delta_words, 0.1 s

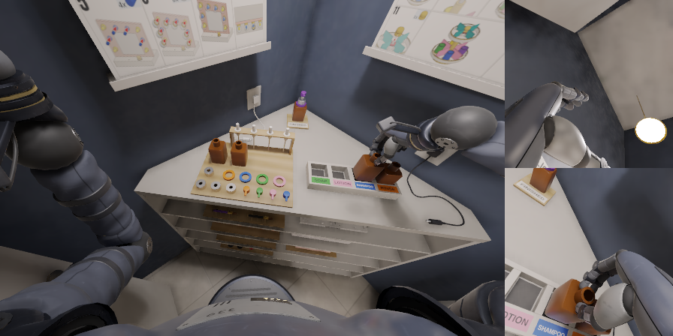R 373 384 348, 1 100 2, 24 -2 97, 18, tips 16 30 124, 24 62 125, 6 62 125, -10 43 56, -22 42 51. L -232 -43 208, 62 -70 35, 67 71 24, 96, tips 15 12 123, 21 -106 124, 4 -106 125, -13 -107 122, -28 -104 102. Camera 1392, 0 78 62, 100 0 0

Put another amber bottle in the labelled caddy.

R left 1 down 6 tipaway 0 close 15t501513497i499493498m500493498r500499500l500500500 L right 0
